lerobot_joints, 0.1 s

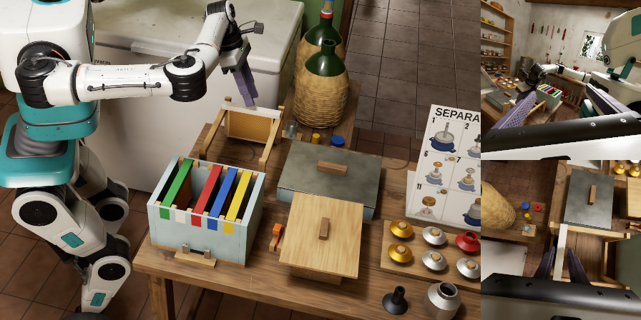R joints 93 13 -89 84 -108 94 95, 557 -52 954, 33 -15 -93, -42 -91 0, 32. L joints 28 62 6 103 -30 86 -27, 360 232 1215, -5 -100 -7, -92 1 40, 128. Torso joints 344. Base. Camera 278 -1282 1822, 15 74 -66, 98 -17 3
{"right_j1.pos": 93.1, "right_j2.pos": 12.8, "right_j3.pos": -89.4, "right_j4.pos": 83.8, "right_j5.pos": -108.2, "right_j6.pos": 93.7, "right_j7.pos": 95.1, "right_grip.pos": 25, "left_j1.pos": 27.6, "left_j2.pos": 62.1, "left_j3.pos": 6.4, "left_j4.pos": 102.9, "left_j5.pos": -29.5, "left_j6.pos": 86.1, "left_j7.pos": -27.0, "left_grip.pos": 100, "t1.pos": 344.3, "forward.pos": 0.0, "left.pos": 0.0, "turn_left.pos": 0.0}

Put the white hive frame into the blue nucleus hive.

{"right_j1.pos": 92.0, "right_j2.pos": 12.9, "right_j3.pos": -90.1, "right_j4.pos": 84.1, "right_j5.pos": -109.1, "right_j6.pos": 92.6, "right_j7.pos": 95.4, "right_grip.pos": 25, "left_j1.pos": 27.6, "left_j2.pos": 62.1, "left_j3.pos": 6.4, "left_j4.pos": 102.9, "left_j5.pos": -29.5, "left_j6.pos": 86.1, "left_j7.pos": -27.0, "left_grip.pos": 100, "t1.pos": 344.3, "forward.pos": -0.3, "left.pos": 0.0, "turn_left.pos": 0.0}
